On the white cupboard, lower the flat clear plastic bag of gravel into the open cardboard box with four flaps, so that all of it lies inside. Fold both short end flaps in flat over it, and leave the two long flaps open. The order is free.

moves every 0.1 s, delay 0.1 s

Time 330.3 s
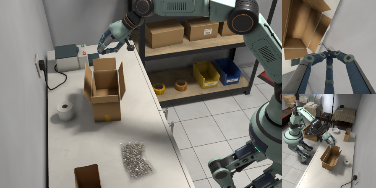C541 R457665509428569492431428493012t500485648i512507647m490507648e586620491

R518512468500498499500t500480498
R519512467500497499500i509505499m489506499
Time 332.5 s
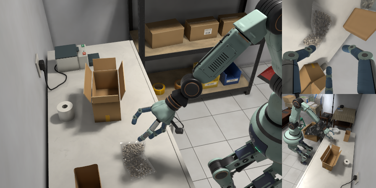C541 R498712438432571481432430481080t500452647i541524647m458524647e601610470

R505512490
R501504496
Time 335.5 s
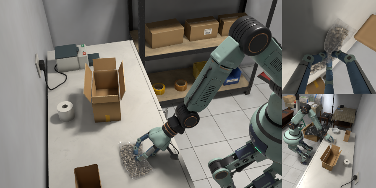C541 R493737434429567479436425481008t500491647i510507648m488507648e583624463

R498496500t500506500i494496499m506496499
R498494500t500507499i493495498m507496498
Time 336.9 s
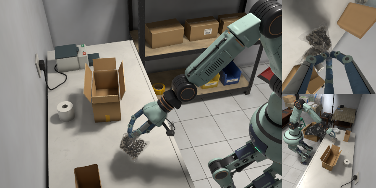C541 R488703437428566479437425481003t500492648i508506649m491506648e600611470

R498485503
R499495502i477485483
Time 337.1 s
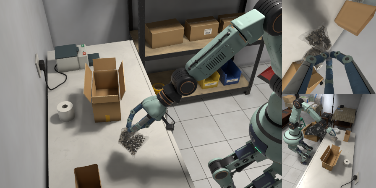C541 R487700438428566479436425481003t500492648i508507649m491506648e601610471

hold
hold
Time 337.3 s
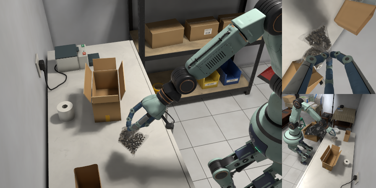C541 R487700438428567479436425481003t500493648i508507649m491506648e601610471

hold
hold
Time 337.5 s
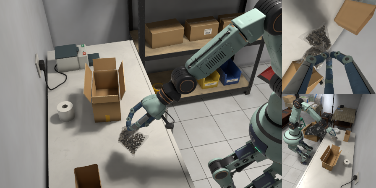C541 R487700438428566479436425481003t500492648i508507648m491505648e601610471

hold
Rm523487484
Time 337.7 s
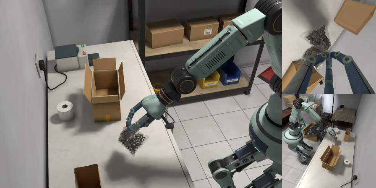C541 R487700438428566479436425481003t500492648i507507648m491505648e601610471

hold
hold
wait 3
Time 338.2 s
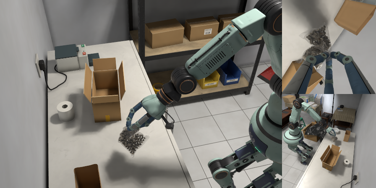C541 R487700438428566479436425481003t500492648i507507648m491506648e601610471

hold
hold
hold
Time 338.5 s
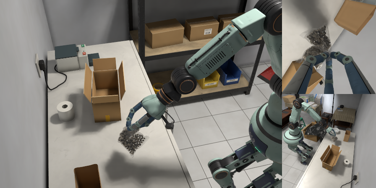C541 R487700438428566479436425481003t500492648i507507648m491505648e601610471

hold
hold
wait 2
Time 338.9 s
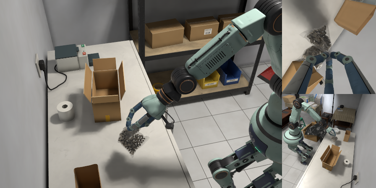C541 R487700438428566479436425481003t500492648i507507648m491506648e601610471

hold
hold
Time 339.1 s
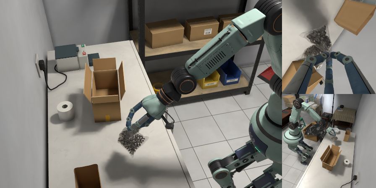C541 R487700438428566479436425481003t500492648i507507648m491505648e601610471

hold
hold
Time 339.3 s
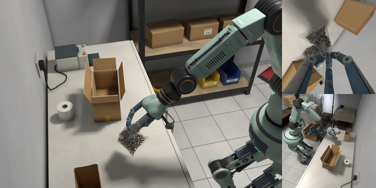C541 R487700438428566479436425481003t500492649i507507648m491505648e601610471

hold
hold
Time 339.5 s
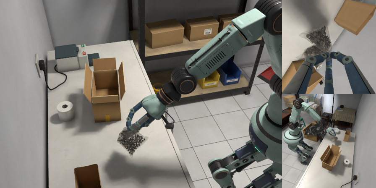C541 R487700438428566479436425481003t500492649i507507648m490505648e601610471

hold
hold
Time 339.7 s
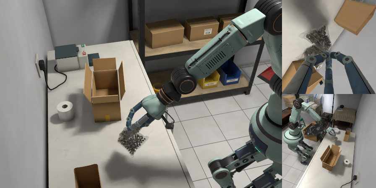C541 R487700438428566479436425481003t500492648i507507648m490505648e601610471

hold
hold
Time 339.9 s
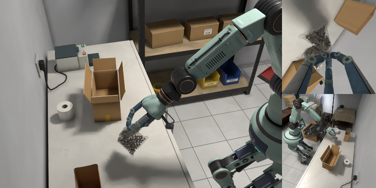C541 R487700438428566479436425481003t500492648i507507648m490505648e601610471

hold
hold
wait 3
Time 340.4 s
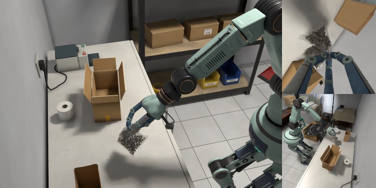C541 R487700438428566479436425481003t500492648i507507648m490505648e601610471

Ri479484484
hold
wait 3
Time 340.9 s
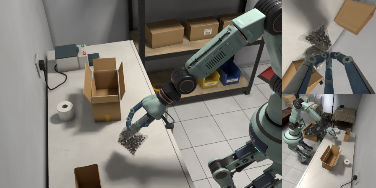C541 R487700438428566479436425481003t500492648i507508648m490505648e601610471

hold
R499487503
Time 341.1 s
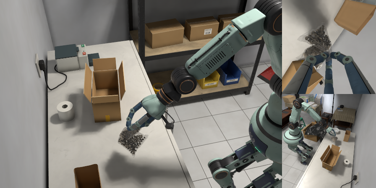C541 R487700438428566479436425481003t500492648i507507648m490505648e601610471

R497474507500501500500
R496461510499501501500
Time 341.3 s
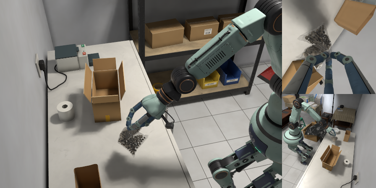C541 R487696439428567479436425481003t500492648i507507648m490505648e603609472

R495454513500501502500
R493451516500502502500
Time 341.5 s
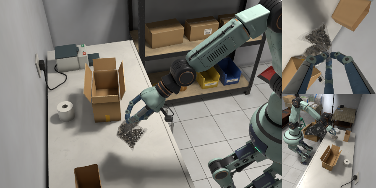C541 R486687441428566479437425482003t500492648i507507648m490505648e607607473

R492452519500502501500
R489458526501503500500
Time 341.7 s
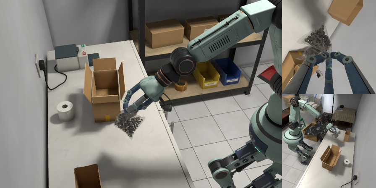C541 R484677445427565480437424483003t500492648i507507648m490505648e610605475

R485464534501505500500
R482473542502506499500
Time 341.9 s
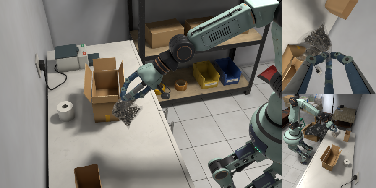C541 R482670449426565482437424483003t500492649i507507648m490505648e610605475

R480482548502506498500
R478491551502507497500
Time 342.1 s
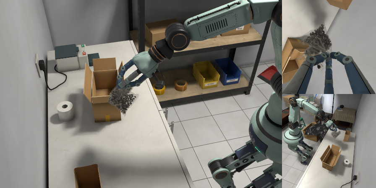C541 R477663460426566487435425485003t500492649i507507648m490505648e607606477

R477497552502507496500
R478500552502506496500
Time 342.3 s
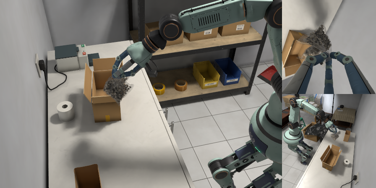C541 R472662472428569491432427488003t500492649i507507648m490505648e602609479

R479501551502506497500
R480501549502505498500
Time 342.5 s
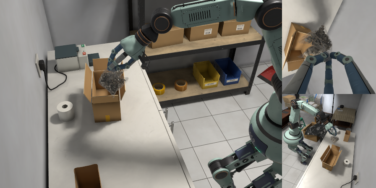C541 R469662480429571494430429489003t500492649i506507648m490504648e599610480

R481501544502504498500
R484501537501503498500
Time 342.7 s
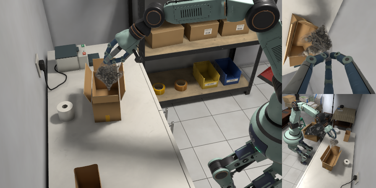C541 R463662493431572498428431491003t500492649i506507648m490504648e591615484

R487501531501503498500
R488502528501503498500
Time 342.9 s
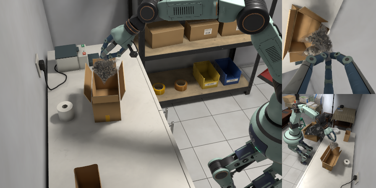C541 R460663501432574500426433492003t500491649i506507648m490504648e586619487

R489506526501502498500
R491515521501502496500
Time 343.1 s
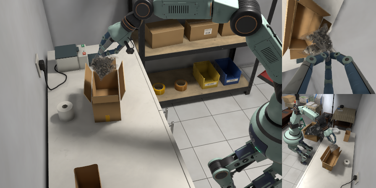C541 R457663507434575501425434493003t500491649i506507648m490503648e582622489

R494523515501502494500
R496530508500501492500
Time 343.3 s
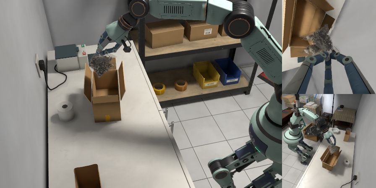C541 R455668511437578503422437494003t500491649i505507647m489503648e578626491

R498533502500501491500
R499535499500501490500
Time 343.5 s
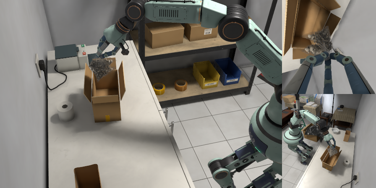C541 R455675512442581503419442494003t500491649i504507647m489502648e574630492

R499534499500501490500
R499536500500501490500
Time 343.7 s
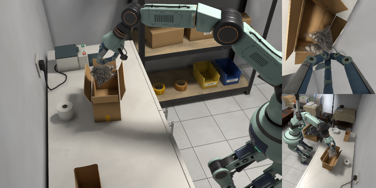C541 R454682512448586504414449495003t500492649i504507647m488502648e571635493

R498537500501501490500
R497538499501502491500
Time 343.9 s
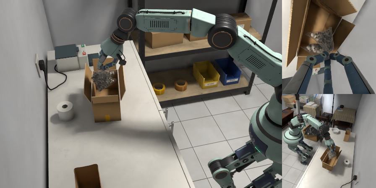C541 R454690512455589504411455496003t500491649i503507646m488502648e566641493

R497539499501502491500
R497537500501501492500i483484486
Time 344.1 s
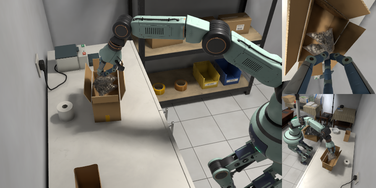C541 R454699512461592506408461497004t500492649i502508646m488502648e562648493

R496536499501501494500
R495533499501501496500
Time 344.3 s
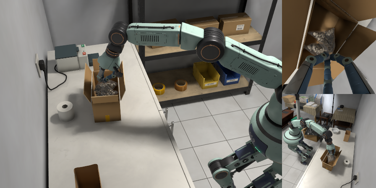C541 R453707512467594507406467497004t500492649i501508646m487501648e559656494

R495530499500500497500
R497527500500500498500
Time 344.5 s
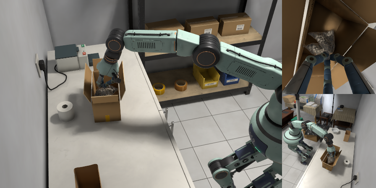C541 R452714512469595507405470497004t500492649i501508646m487501648e556662494

R498524500500500499500
R500520500500500499500
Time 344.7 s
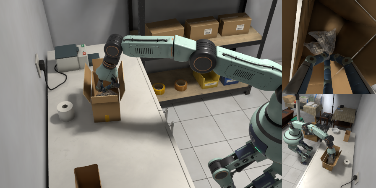C541 R451719512471595507404471497004t500492649i500508645m487502648e556664494

R500518500500500498500
R499512500i491483490
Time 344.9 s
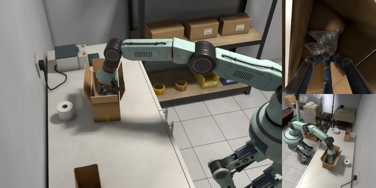C541 R451725512472596507404472497005t500493648i495509643m487502649e555667494

hold
Ri494484492
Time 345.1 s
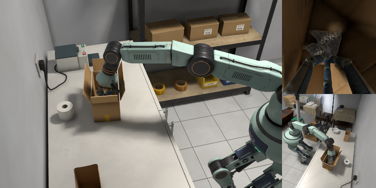C541 R451726512473596507404473497005t500493648i493508642m486502649e554668494

Rt500519489
hold
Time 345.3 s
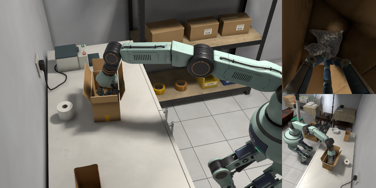C541 R451727512472596507404473497006t500494648i489506639m485500649e554669494

Ri498486495
hold
hold
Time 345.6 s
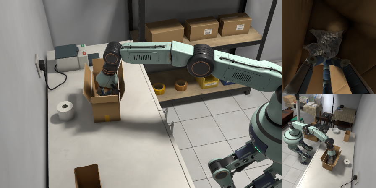C541 R451727512472596507404473497007t500495647i488505638m484500649e554669494

hold
Ri500488498
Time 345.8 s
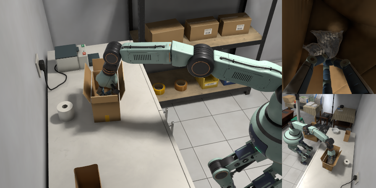C541 R451727512472596507404473497007t500496647i488505637m484499649e554668494

hold
hold
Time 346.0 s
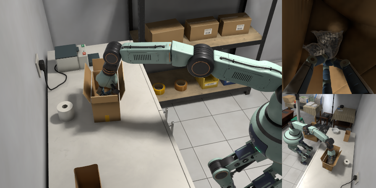C541 R451727512472596507404473497007t500496647i487505637m484498649e554668494

hold
hold
hold
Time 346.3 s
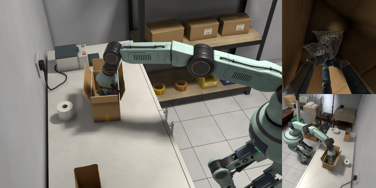C541 R451727512472596507404473497007t500498646i486505637m483496648e554668494

hold
hold
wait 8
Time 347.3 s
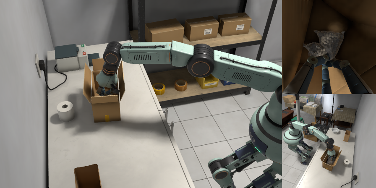C541 R451727512472596507404473497006t500500645i485506636m484494648e554668494

hold
hold
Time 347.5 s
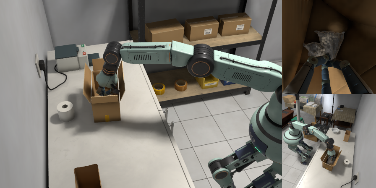C541 R451727512472596507404473497007t500501645i484506636m484493647e554668494

hold
hold
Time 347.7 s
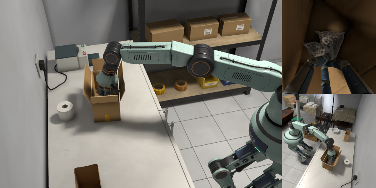C541 R451727512472596507404473497007t500501645i484506636m485492647e554668494

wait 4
R500498500i503490499m527499486
R500497500t500503496i509493503m521502490
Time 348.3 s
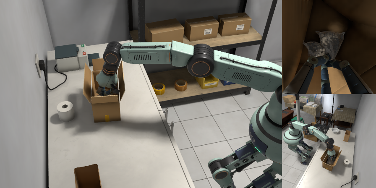C541 R451727512472596507404473497007t500501645i484505636m485491646e554668494

R500496500t500482501i526503509m503513498
R500496500t500470502i543513512m485524501
